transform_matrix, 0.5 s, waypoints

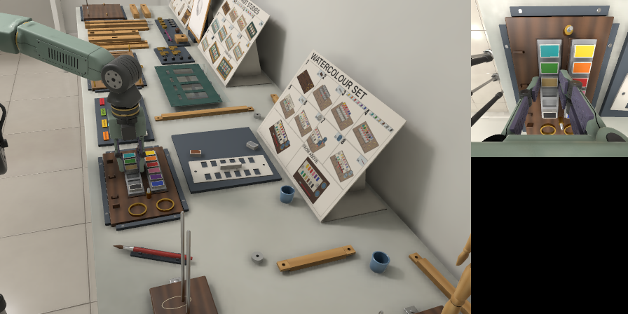R 515 164 42, 0 0 -100, 100 -1 0, 34. Base. Camera 460 -692 667, 30 76 -58, 94 -32 7
matrix: 0.011 1.000 0.001 0.515 1.000 -0.011 0.000 0.164 0.000 0.001 -1.000 0.042; gripper: 0.034
base: 0.000 0.000 0.000

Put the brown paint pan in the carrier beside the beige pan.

matrix: 0.011 1.000 0.000 0.516 1.000 -0.011 0.000 0.165 0.000 0.000 -1.000 0.060; gripper: 0.036
